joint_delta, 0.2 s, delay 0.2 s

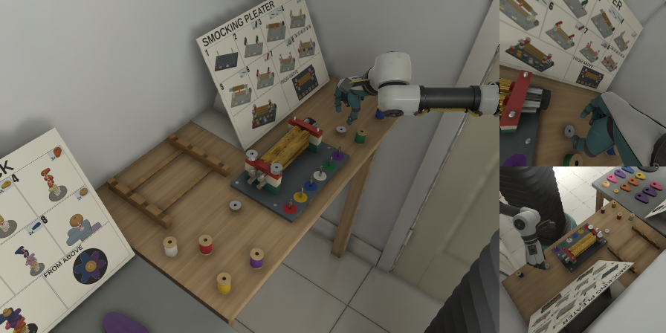R joints -7 39 92 3 -68 70, 377 -539 65, 0 -1 -100, 50 -87 1, 23, tips 15 21 124, 16 73 126, 6 44 74, -10 40 66, -21 39 60. Torso joints 408. Base. Camera 536 402 789, 6 -70 -71, -99 -12 3

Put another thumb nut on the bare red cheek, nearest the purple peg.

R519453431458554487501t500500500i500500500m500500500r500500500l500500500 B500500500
